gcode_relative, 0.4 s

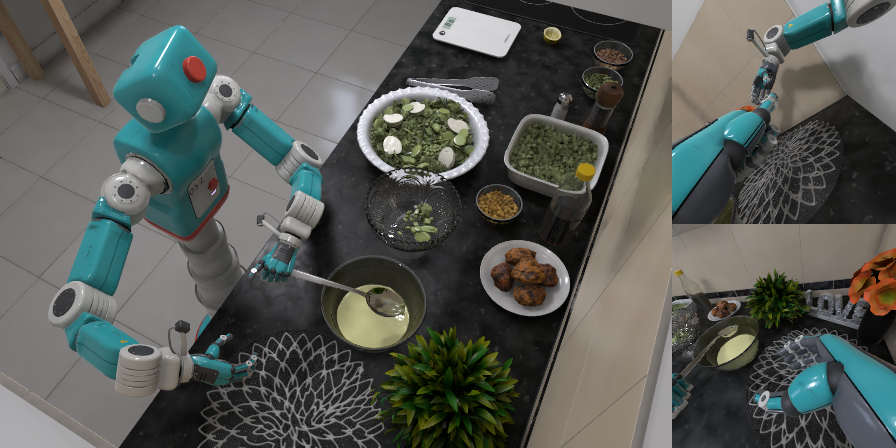R 385 -286 1100, 0 86 -50, 97 -13 -23, 41, tips 10 6 82, 14 56 82, 3 56 82, -8 56 81, -18 58 72. L 326 -145 1028, -16 -60 -79, -29 79 -54, 0, tips 36 -66 51, 15 -31 37, 3 -30 35, -8 -28 32, -20 -28 31. Camera 719 -502 1936, -31 49 -82, 88 48 -4

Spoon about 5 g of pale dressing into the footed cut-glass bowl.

T1 G91 G1 X0.0 Y0.0 Z0.0 A0.0 B0.0 C0.0 S41.3
T2 G91 G1 X7.6 Y0.4 Z-11.0 A-5.3 B5.7 C1.1 S0.0
